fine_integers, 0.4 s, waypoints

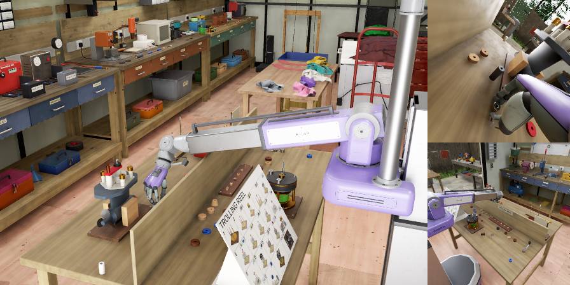R 794 114 16, 0 0 -100, 17 99 0, 25, tips 15 27 122, 24 66 123, 6 68 123, -8 31 79, -18 32 70. Base. Camera -8 1579 907, 33 -87 -36, -93 -36 0
79409,11438,1616,-2713,-31255,50,2507,1506,2691,12192,2417,6627,12333,615,6768,12327,-838,3113,7856,-1839,3234,7045,0,0,0

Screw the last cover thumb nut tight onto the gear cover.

79408,11439,1636,-2725,-31252,51,945,1512,3440,12192,2419,5790,12179,615,5759,12229,-841,3095,7827,-1816,3201,7017,18,6,0
